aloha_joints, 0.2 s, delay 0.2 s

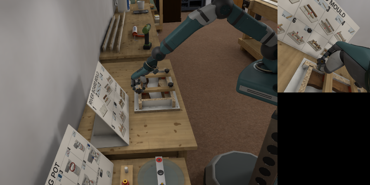R joints -40 47 85 11 7, 563 452 84, -4 6 -100, 82 57 0, 14, tips 15 26 124, 15 65 125, 6 45 63. Torso joints 714. Base. Camera -182 1160 732, 61 -58 -54, -72 -69 -7
[-0.704, 0.819, 1.489, 0.188, 0.116, 0.15, 0.015, 0.026, 0.124, 0.015, 0.065, 0.125, 0.006, 0.045, 0.063, 0.714, 0.000, 0.000, 0.000]

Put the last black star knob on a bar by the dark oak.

[-0.604, 0.831, 1.455, 0.210, 0.115, 0.00, 0.016, 0.038, 0.122, 0.017, 0.053, 0.122, 0.006, 0.045, 0.063, 0.714, 0.000, 0.000, 0.000]
